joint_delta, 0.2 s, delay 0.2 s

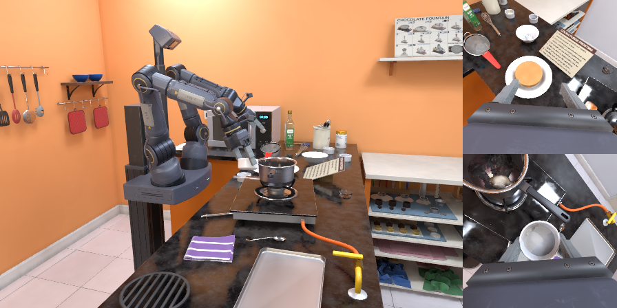R joints 28 9 24 100 -24 47 -47, 493 -317 1098, 41 3 -91, 70 -65 29, 73. L joints -113 33 -102 123 -33 42 71, 397 228 1147, 53 47 -71, 65 -76 0, 88. Torso joints 546. Base. Camera 817 -1493 1430, -30 92 -24, 95 31 -1

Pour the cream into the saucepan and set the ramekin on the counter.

R594514435500576420467494 L500500500500500500500500 B500500500
